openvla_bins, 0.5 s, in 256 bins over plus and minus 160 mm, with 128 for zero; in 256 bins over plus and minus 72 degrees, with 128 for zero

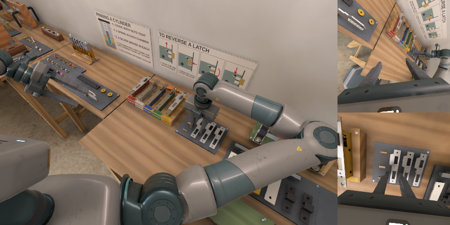R 131 71 778, 1 63 78, 82 44 -37, 37. L -361 -59 684, 71 38 59, 70 -49 -51, 88. Base. Camera 1537, -1 -63 -78

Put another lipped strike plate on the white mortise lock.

128 132 133 128 128 128 74 128 128 128 128 128 128 175 128 128 128
